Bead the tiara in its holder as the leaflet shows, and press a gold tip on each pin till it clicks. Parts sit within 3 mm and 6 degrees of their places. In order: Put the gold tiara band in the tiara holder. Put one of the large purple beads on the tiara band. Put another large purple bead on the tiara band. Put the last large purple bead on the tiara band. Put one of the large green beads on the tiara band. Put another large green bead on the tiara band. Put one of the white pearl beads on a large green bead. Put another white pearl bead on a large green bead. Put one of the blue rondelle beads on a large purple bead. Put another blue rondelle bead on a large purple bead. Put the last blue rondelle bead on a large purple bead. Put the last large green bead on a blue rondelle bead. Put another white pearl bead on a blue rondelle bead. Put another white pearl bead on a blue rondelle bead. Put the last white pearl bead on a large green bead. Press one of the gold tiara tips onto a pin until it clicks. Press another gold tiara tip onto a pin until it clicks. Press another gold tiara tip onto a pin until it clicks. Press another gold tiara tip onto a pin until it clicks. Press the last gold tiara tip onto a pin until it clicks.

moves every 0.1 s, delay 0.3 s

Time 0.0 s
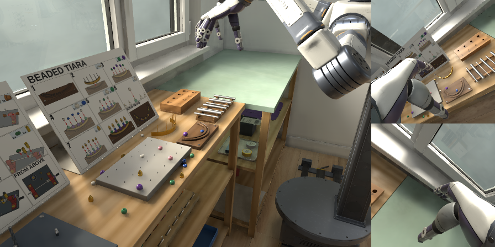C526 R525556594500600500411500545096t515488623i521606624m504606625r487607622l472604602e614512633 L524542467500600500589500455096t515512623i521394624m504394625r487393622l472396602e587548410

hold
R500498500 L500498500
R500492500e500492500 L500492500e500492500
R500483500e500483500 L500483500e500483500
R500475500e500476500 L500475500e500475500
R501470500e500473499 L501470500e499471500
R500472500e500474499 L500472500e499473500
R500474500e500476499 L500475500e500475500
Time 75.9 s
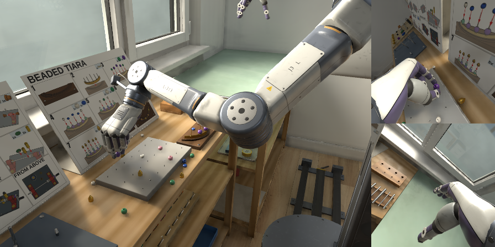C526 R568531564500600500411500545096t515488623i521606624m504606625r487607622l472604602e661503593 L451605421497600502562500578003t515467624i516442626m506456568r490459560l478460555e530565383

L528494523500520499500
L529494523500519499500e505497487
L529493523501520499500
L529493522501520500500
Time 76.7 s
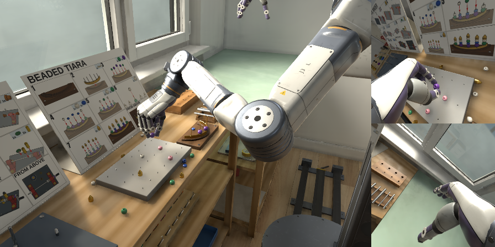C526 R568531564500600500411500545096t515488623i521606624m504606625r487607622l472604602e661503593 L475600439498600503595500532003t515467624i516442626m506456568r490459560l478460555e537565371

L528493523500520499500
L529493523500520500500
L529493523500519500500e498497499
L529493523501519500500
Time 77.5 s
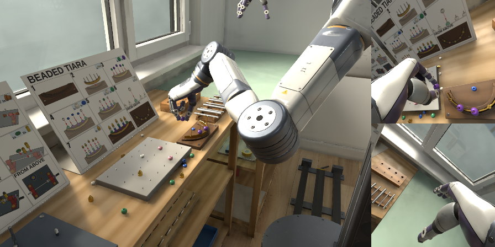C526 R568531564500600500411500545096t515488623i521606624m504606625r487607622l472604602e661503593 L496595456500600503599500484003t515467624i516442626m506456568r490459560l478460555e537565370

L524495519501520500500
L516497513500518499500
L512501510500514499500
L513505511500509500500
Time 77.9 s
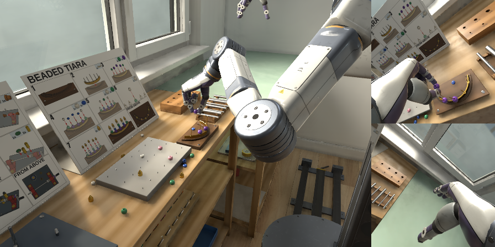C526 R568531564500600500411500545096t515488623i521606624m504606625r487607622l472604602e661503593 L507592465501600503591500458003t516466625i516441626m506456568r490459560l478460555e536565372

L514510511
L510514508
L505514504
Lt500495498
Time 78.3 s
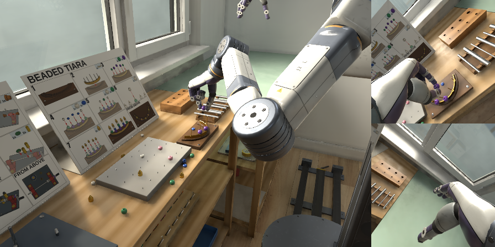C526 R568531564500600500411500545096t515488623i521606624m504606625r487607622l472604602e661503593 L513592470502600502581500441003t516466625i516441626m506456568r490459560l478460555e535565373

hold
hold
hold
L500503499
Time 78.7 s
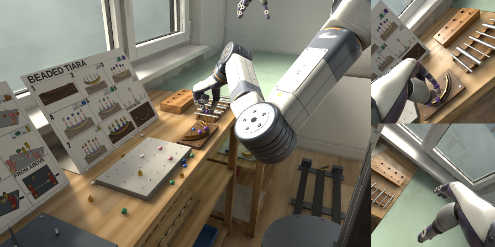C526 R568531564500600500411500545096t515488623i521606624m504606625r487607622l472604602e661503593 L516597472502600503580500440003t516466624i516441626m506456568r490459560l478460555e537568374

L500506498
L500507498
L500506499
L499507500
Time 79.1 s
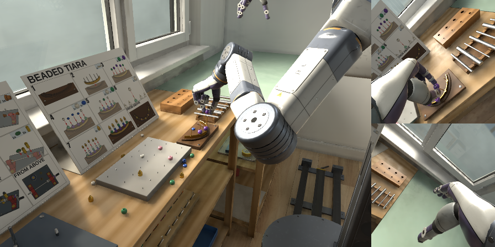C526 R568531564500600500411500545096t515488623i521606624m504606625r487607622l472604602e661503593 L516597472502600503580500440003t516466624i516441626m506456568r490459560l478460555e537568374

L500510500
L500515500
L500517500t499495499i501506498
L500517500
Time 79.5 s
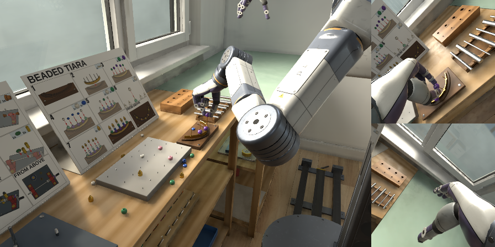C526 R568531564500600500411500545096t515488623i521606624m504606625r487607622l472604602e661503593 L516599471502600503580500440003t516466624i516441626m506456568r490459560l478460555e538568373

L500515500t500496499i501504499
L501510500t501498499i500501500
Lt501500499i499498500
Lt501503500i499496500
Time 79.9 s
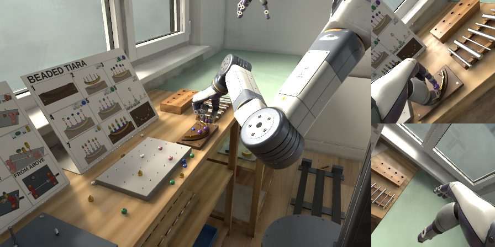C526 R568531564500600500411500545096t515488623i521606624m504606625r487607622l472604602e661503593 L515605471502600502580500440003t515467624i516441626m506456568r490459560l478460555e540570373

Lt500505500i499495500
Lt500506501i500494500m500500502r500500502l500500502
Lt500502500m500501503r500502503l501501503
Lt499500500i500498499m500501504r500502503
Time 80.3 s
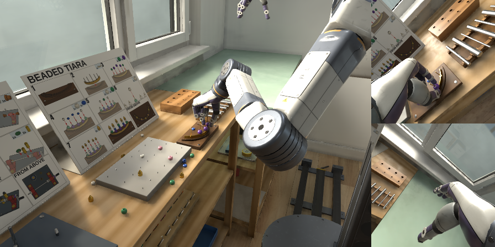C526 R568531564500600500411500545096t515488623i521606624m504606625r487607622l472604602e661503593 L516608471502600503580500440006t516469624i515439626m506456568r490459560l478460555e541570372

Lm500501503r500501503l501501503
Lm500500502l500500502
Lm500499502
Lr500499501l500500501
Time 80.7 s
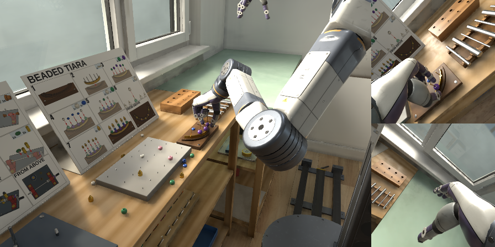C526 R568531564500600500411500545096t515488623i521606624m504606625r487607622l472604602e661503593 L516608471502600503580500440011t515472624i515434625m506457571r490461563l479461558e541570372

Li500501500r500499501
Lm500500501
L500496500r500500501
L499490500e494495500
L499480500
L500469500
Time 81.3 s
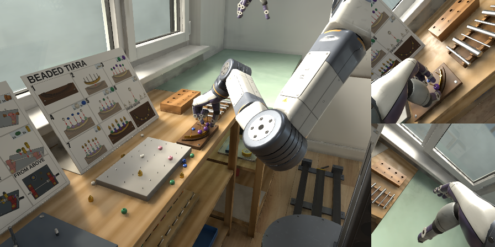C526 R568531564500600500411500545096t515488623i521606624m504606625r487607622l472604602e661503593 L516608471502600503580500440011t515472624i515435625m506457574r490460565l479461560e541570372

L498466495501499499500t500498500i500501500
L494471485501495499500t500496499i500503499m500500498r500500498l500500498
L491482475502490500500t500498500i500501500m500499500r499500500l500500499
L490493471502485500500t500502500i499499500r500500501l501500500
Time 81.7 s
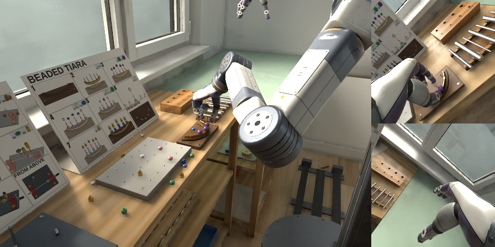C526 R568531564500600500411500545096t515488623i521606624m504606625r487607622l472604602e661503593 L516599471502600503580500440011t515471624i515435625m506457574r490460566l479461560e537567373

L489501469503483500500m500500501r500500501l500500501
L487505466503482500500m500500501
L486506463503482500500
L486506462503481500500e513481471
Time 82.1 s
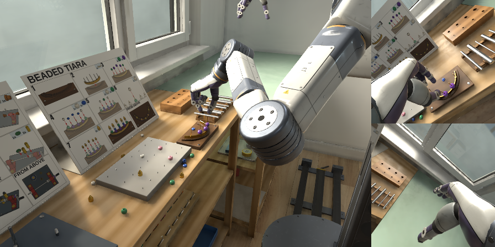C526 R568531564500600500411500545096t515488623i521606624m504606625r487607622l472604602e661503593 L512593462502600506588501453009t515470624i515435625m506456574r490460566l479461559e540563365

L486506462503481500500
L486506462503481500500
L486506462503481500500
L486506463503482500500
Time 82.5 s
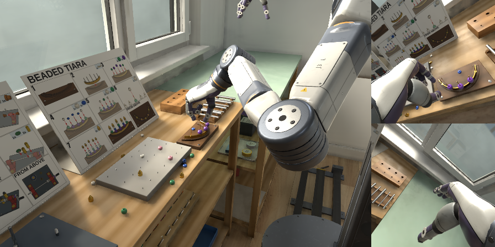C526 R568531564500600500411500545096t515488623i521606624m504606625r487607622l472604602e661503593 L507595450500600510596503473011t515472624i515434625m506456574r490460566l478461560e544559356

L487506463503482500500
L486506462503482500500
L487506462503481500500
L486506463503481500500
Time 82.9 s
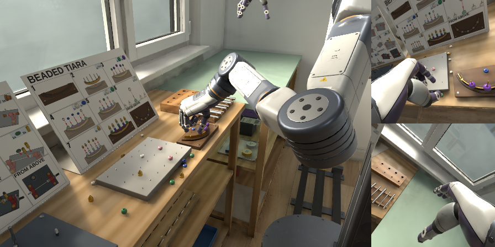C526 R568531564500600500411500545096t515488623i521606624m504606625r487607622l472604602e661503593 L501598434497599515600503501011t515472624i515434625m506456574r490460566l478461560e550548345

L486506462503481500500e502471488
L486506462503482500500
L488505465503481500500
L491505473503481500500
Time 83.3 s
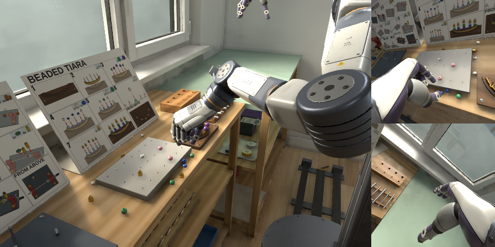C526 R568531564500600500411500545096t515488623i521606624m504606625r487607622l472604602e661503593 L496600420493598518597503526011t515472624i515434625m506456574r490460566l478461560e552538339

L492508477503484500500
L492514478502490500500
L493517481501495500500
L496518488
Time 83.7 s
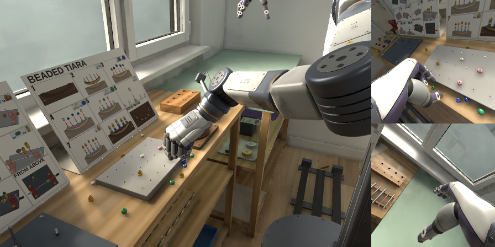C526 R568531564500600500411500545096t515488623i521606624m504606625r487607622l472604602e661503593 L491602407488597520587501549011t515472624i515434625m506456574r490460566l478461560e552531337

L498514495
hold
hold
hold
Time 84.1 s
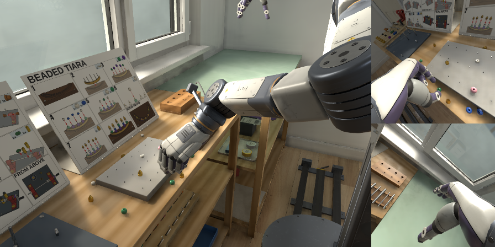C526 R568531564500600500411500545096t515488623i521606624m504606625r487607622l472604602e661503593 L489608401487597521584500555011t515472624i515434625m506456574r490460566l478461560e553532336

L500504500
L500508499
L500512499
L500513499
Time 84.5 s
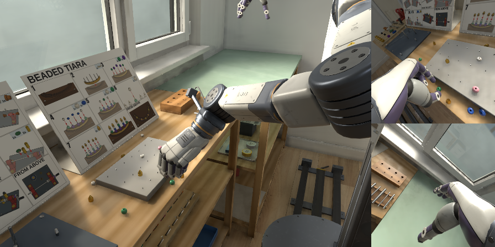C526 R568531564500600500411500545096t515488623i521606624m504606625r487607622l472604602e661503593 L489610401486597520584500555011t515472624i515434625m506456574r490460566l478461560e553533337

L500512500
L500510500
hold
hold
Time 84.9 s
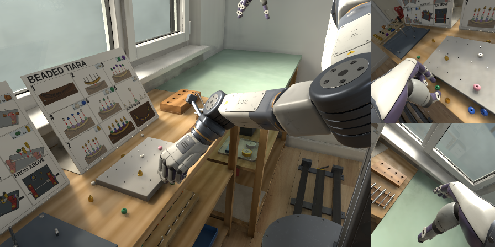C526 R568531564500600500411500545096t515488623i521606624m504606625r487607622l472604602e661503593 L489614401487597520584500554011t515472624i515434625m506456574r490460566l478461560e554536337

L500500500
Lt500496500i500504500
Li501509500
Lt500496500i500504500
Lt500497500i500504500
